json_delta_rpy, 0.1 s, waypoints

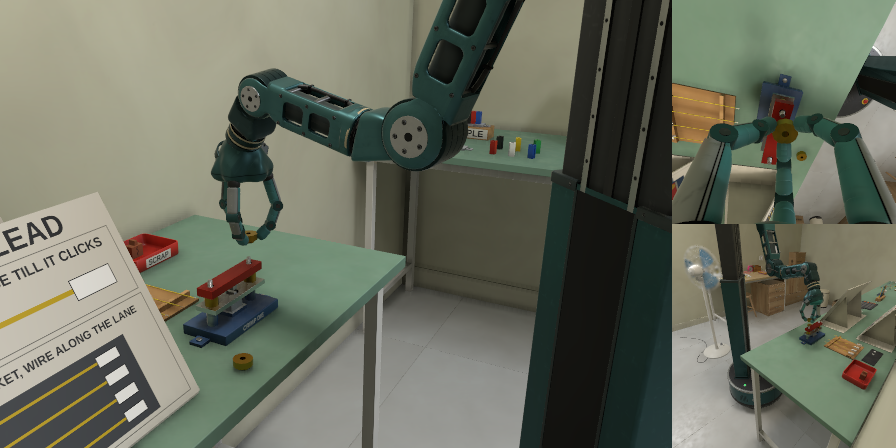R 344 -348 139, -2 5 -100, -47 88 6, 24, tips 0 -19 152, 19 11 152, -18 10 152. Base. Camera 512 648 514, -29 -90 -34, -95 31 1

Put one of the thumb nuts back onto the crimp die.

{"arm": {"position": {"x": 0.4, "y": 0.0, "z": -11.3}, "rotation": {"roll": -0.1, "pitch": 0.2, "yaw": -0.8}, "grip": 0.07, "thumb": {"thumb_x": 0.0, "thumb_y": 8.5, "thumb_z": -3.8}, "index": {"index_x": -10.9, "index_y": -7.0, "index_z": -5.0}, "middle": {"middle_x": 10.9, "middle_y": -6.9, "middle_z": -5.0}}, "base": {"forward": 0.1, "left": 0.0, "turn_left": 0.0}}
